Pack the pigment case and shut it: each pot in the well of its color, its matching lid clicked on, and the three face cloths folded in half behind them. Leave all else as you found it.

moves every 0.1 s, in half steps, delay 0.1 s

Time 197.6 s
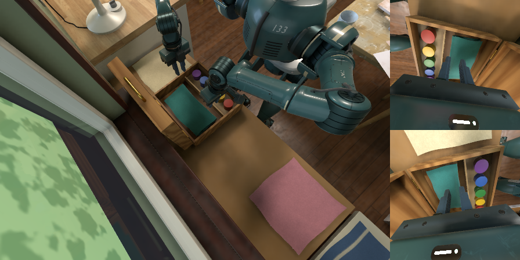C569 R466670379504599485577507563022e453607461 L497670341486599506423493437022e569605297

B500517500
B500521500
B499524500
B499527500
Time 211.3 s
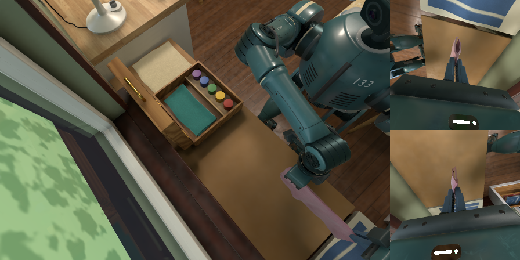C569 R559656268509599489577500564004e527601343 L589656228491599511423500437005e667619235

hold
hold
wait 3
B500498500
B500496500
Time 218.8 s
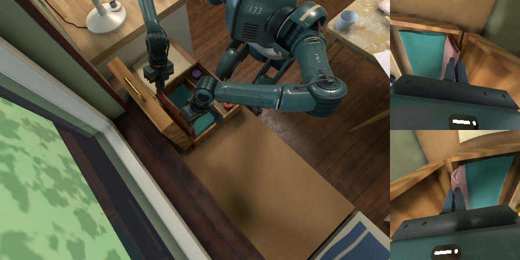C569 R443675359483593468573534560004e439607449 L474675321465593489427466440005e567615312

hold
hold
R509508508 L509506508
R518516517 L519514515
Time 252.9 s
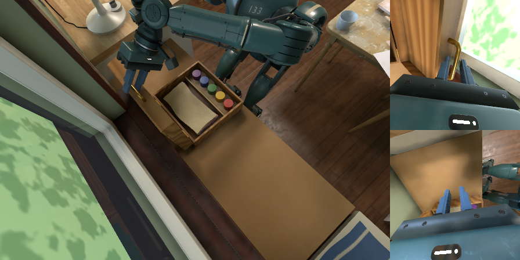C569 R436657423500600500577500564022e437612498 L439615326446571455446429455021e542592335

L500500500500500500496
hold
L500500500500500500496
hold
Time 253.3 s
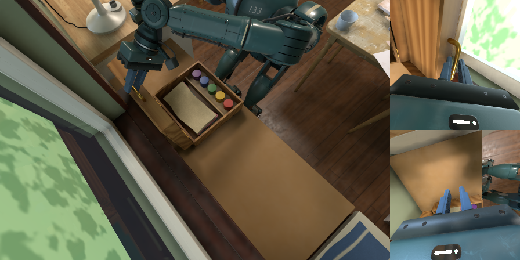C569 R436657423500600500577500564022e437612498 L439615326446571455446429455013e542592335

L500500500500500500497
hold
L500500500500500500497
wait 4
L506498505503500498500
L515498514505500496500
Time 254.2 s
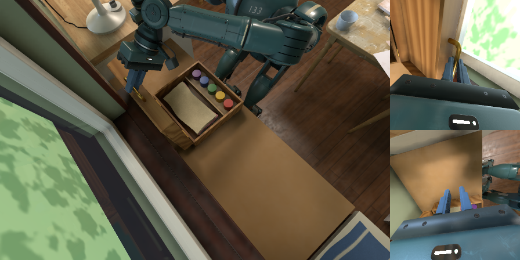C569 R436657423499600500577500564022e437612498 L439615326446571455445429455010e542592335

L526496521506500495500
L529496525507500492500
L535498529508500491500
L540500533510500490500
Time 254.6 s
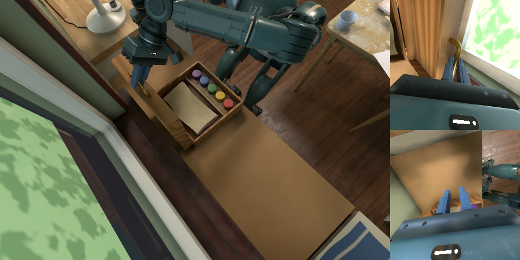C569 R436657423499600500577500564022e437612498 L444614330449574457442433453010e544590335

L545502536510500487506
L547504539512498486500
L550508543512498486500
L555512546514500485500
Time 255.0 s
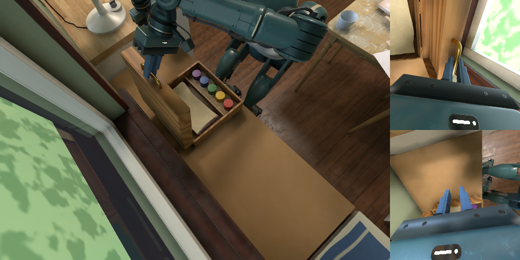C569 R436657424500600500577500564022e437612498 L454615337455581463437442448010e548588334

L557516549514500485500
L559520548515500484500e522492499
L561526551514500482500
L561532551514500482500
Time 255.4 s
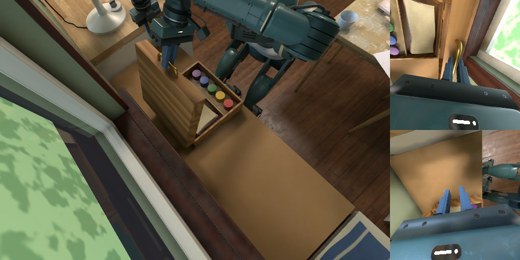C569 R436657424500600500577500564022e437612498 L466618348465589471431455443010e553587333

L561536551514500485500
L561542551512500486500
L559546551512500486500
L557552549514502485500
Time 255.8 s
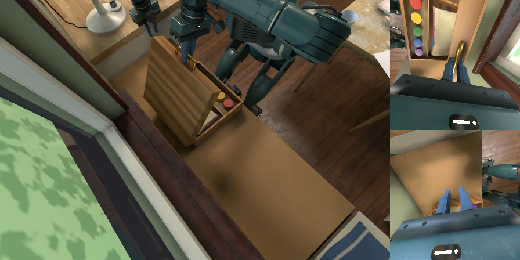C569 R436657424500600500577500564022e437612498 L480625359475595480427468439010e557587331

L556556548512502486500e510506490
L553558547512502486500e508506491
L551560544511502484500
L547564542511502484500
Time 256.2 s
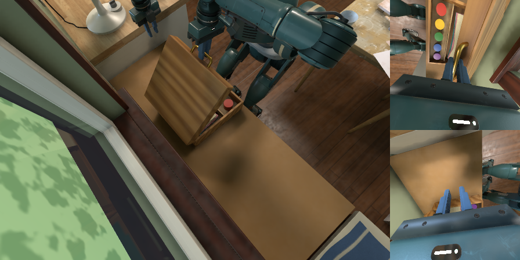C569 R436657423499600500577500564022e437612498 L493637370485598488425481437010e560589329

L543566537507502490500
L538566534505502494500
L533566530504502495500
L529566525505502496500e488510497
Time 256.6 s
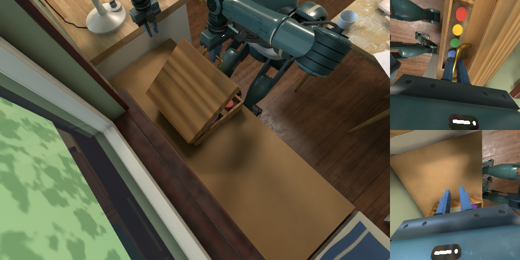C569 R436657423500600500577500564022e437612498 L502651378493600494424491436010e558592326

L525564523505502496500
L522562519502502496500
L518562517502502496500
L515558514502502496500
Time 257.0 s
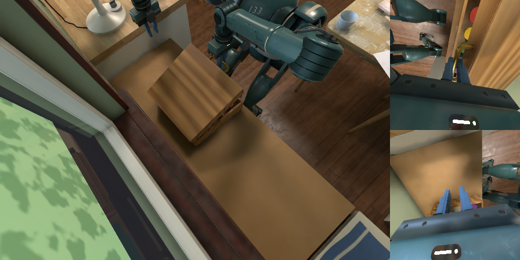C569 R436657423499600500577500564022e437612498 L508666383495600497424494436010e555595325

L511552512502502496500
L510548510502502496500
L506542508503502498500e481512502
L505536506503502498500
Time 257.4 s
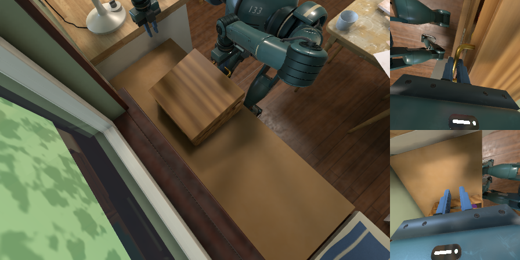C569 R436657423499600500577500564022e437612498 L511678385498600498424497435010e550599325

R498500501 L504528505
L502522503
L501512502
hold
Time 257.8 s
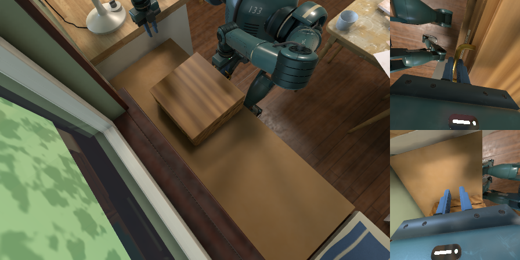C569 R436657423499600500577500564022e437612498 L512685386499600500424499435010e547601325

hold
hold
L500504503500502497500
L500510503
L500512503
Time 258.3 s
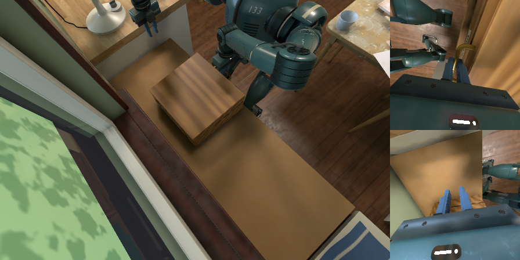C569 R436657424499600500577500564022e437612498 L512686386499600500424499435010e546602325

R500500500 L500510503
L500508503
L500506503
hold
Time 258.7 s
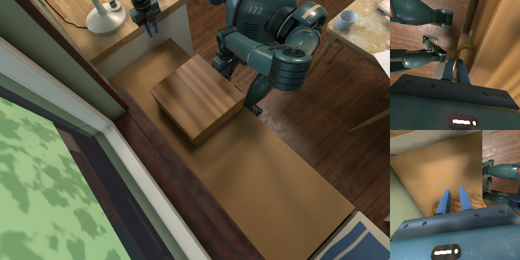C569 R436657423499600500577500564022e437612498 L512688386500600500424499435010e545603325

hold
L500502500502502499510
L500500500502502499509
L500500500500502500500
hold
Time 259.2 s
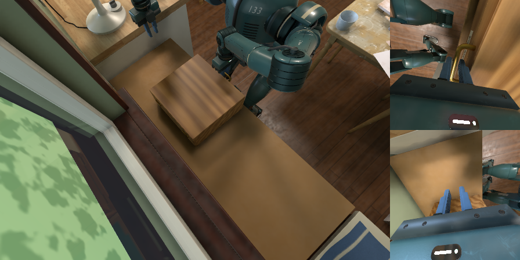C569 R436657424500600500577500564022e437612498 L512689386500600500423500436019e545604324

hold
hold
hold
L502488499
L502476499
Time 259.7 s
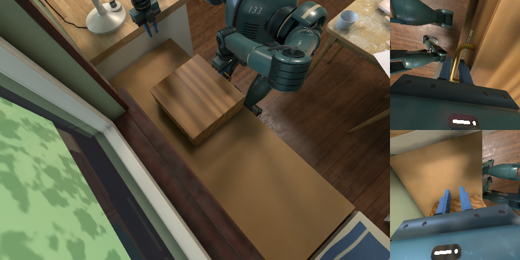C569 R436657423500600500577500564022e437612498 L512688386500600500423500436019e545604325

L500466500
L500460500
L500458500
L500458500
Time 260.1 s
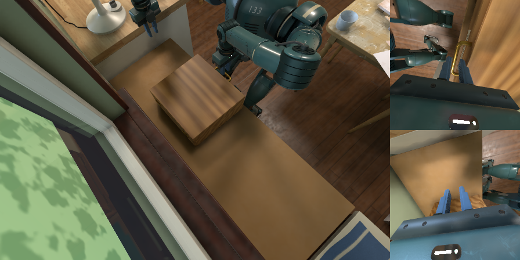C569 R436657423500600500577500564022e437612498 L513680386500600500423500436019e548601324

L500458500
L500460500e519480505
L500476500
L500492500
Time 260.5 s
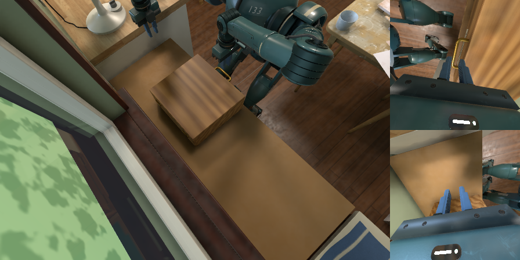C569 R436657423500600500577500564022e437612498 L513672386500600500423500436019e552597325

hold
hold
R500500500500500500540 L506478491500500500540
R500500500500500500540 L514456479500500500540
R500500500500500500540 L524452462500504500540
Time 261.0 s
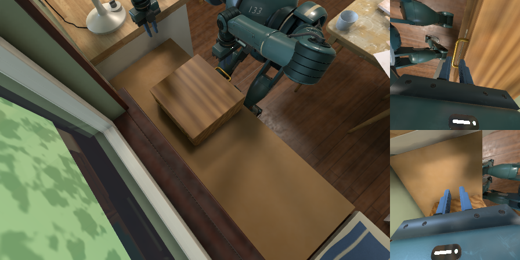C569 R436657424500600500577500564023e437612498 L513670385500600500423500436024e555596324

R500500500500500500540 L529458445499508498540
R500500500500500500540 L531470431499514498540
R500500500500500500540 L530482424500516500540
R500500500500500500540 L534488422500518500540e585540476
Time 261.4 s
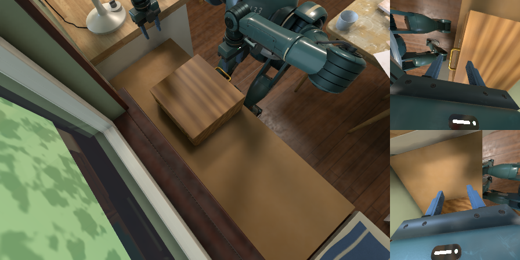C569 R436657424500600500577500564059e437612498 L519660374500600500419500441060e570600318

R500500500500500500540 L534490422499518498540e582538483
R500500500500500500533 L532490420499518498532
L532490420499518498500
L532490420497516500500
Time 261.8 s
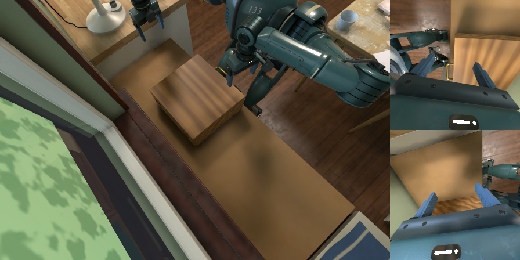C569 R436657424500600500577500564095e437612498 L526658357500600501412500452096e588609314

L532488420497516500500
L532488420499518498500
L532490420499518498500
L532490420499518498500
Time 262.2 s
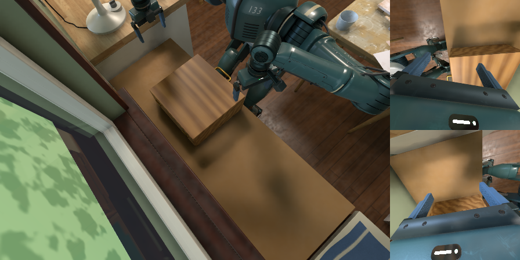C569 R436657423500600500577500564110e437612498 L533655340500600501407500464110e602619314

L531488421499516498500
L530490427499516498500e533516510
L528492434499514498500
L520492447498512501500
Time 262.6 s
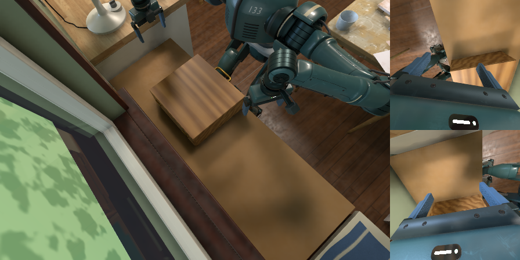C569 R436657423500600500577500564110e437612498 L540653323500600501403500477110e611624316

L514494459498508501500
L507496477499504498500
hold
hold
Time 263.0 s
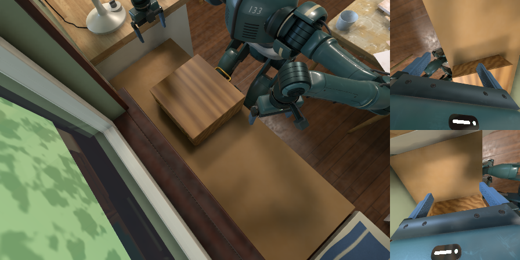C569 R436657423500600500577500564110e437612498 L543651314500600501401500483110e613626316

hold
hold
hold
hold
